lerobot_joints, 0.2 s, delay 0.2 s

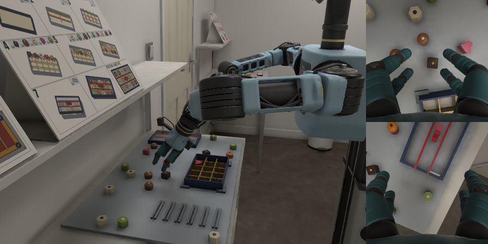R joints 105 86 -116 122 -101 55 -76, 462 -315 944, 38 18 -91, 42 -91 0, 112, tips 19 -66 131, 19 66 131, -19 66 131, -19 -66 131. L joints 92 31 -111 105 -126 60 -12, 534 71 902, 49 -8 -87, -17 -99 0, 48, tips 19 32 131, 19 -32 131, -19 -32 131, -19 31 131. Torso joints 714. Base. Camera 250 999 1364, 22 -92 -32, -97 -23 1
{"right_j1.pos": 104.9, "right_j2.pos": 85.8, "right_j3.pos": -116.4, "right_j4.pos": 121.9, "right_j5.pos": -101.1, "right_j6.pos": 55.1, "right_j7.pos": -76.2, "right_grip.pos": 100, "right_thumb_x.pos": 18.6, "right_thumb_y.pos": -65.9, "right_thumb_z.pos": 131.1, "right_index_x.pos": 18.6, "right_index_y.pos": 65.9, "right_index_z.pos": 131.1, "right_middle_x.pos": -18.6, "right_middle_y.pos": 65.8, "right_middle_z.pos": 131.2, "right_ring_x.pos": -18.6, "right_ring_y.pos": -65.8, "right_ring_z.pos": 131.2, "left_j1.pos": 91.5, "left_j2.pos": 31.4, "left_j3.pos": -111.1, "left_j4.pos": 105.2, "left_j5.pos": -125.8, "left_j6.pos": 60.4, "left_j7.pos": -11.8, "left_grip.pos": 43, "left_thumb_x.pos": 18.7, "left_thumb_y.pos": 32.2, "left_thumb_z.pos": 131.2, "left_index_x.pos": 18.6, "left_index_y.pos": -31.7, "left_index_z.pos": 131.2, "left_middle_x.pos": -18.6, "left_middle_y.pos": -32.0, "left_middle_z.pos": 131.1, "left_ring_x.pos": -18.6, "left_ring_y.pos": 31.4, "left_ring_z.pos": 130.6, "t1.pos": 714.2, "forward.pos": 0.0, "left.pos": 0.0, "turn_left.pos": 0.0}

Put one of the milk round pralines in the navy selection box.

{"right_j1.pos": 105.0, "right_j2.pos": 85.8, "right_j3.pos": -116.4, "right_j4.pos": 121.9, "right_j5.pos": -101.1, "right_j6.pos": 55.2, "right_j7.pos": -76.2, "right_grip.pos": 100, "right_thumb_x.pos": 18.6, "right_thumb_y.pos": -65.8, "right_thumb_z.pos": 131.2, "right_index_x.pos": 18.6, "right_index_y.pos": 65.7, "right_index_z.pos": 131.2, "right_middle_x.pos": -18.6, "right_middle_y.pos": 65.7, "right_middle_z.pos": 131.2, "right_ring_x.pos": -18.6, "right_ring_y.pos": -65.7, "right_ring_z.pos": 131.2, "left_j1.pos": 91.2, "left_j2.pos": 36.9, "left_j3.pos": -111.3, "left_j4.pos": 93.9, "left_j5.pos": -111.8, "left_j6.pos": 52.1, "left_j7.pos": -37.2, "left_grip.pos": 43, "left_thumb_x.pos": 18.7, "left_thumb_y.pos": 32.2, "left_thumb_z.pos": 131.2, "left_index_x.pos": 18.6, "left_index_y.pos": -31.7, "left_index_z.pos": 131.2, "left_middle_x.pos": -18.6, "left_middle_y.pos": -31.5, "left_middle_z.pos": 130.4, "left_ring_x.pos": -18.6, "left_ring_y.pos": 31.8, "left_ring_z.pos": 130.6, "t1.pos": 714.2, "forward.pos": 0.0, "left.pos": 0.0, "turn_left.pos": 0.0}
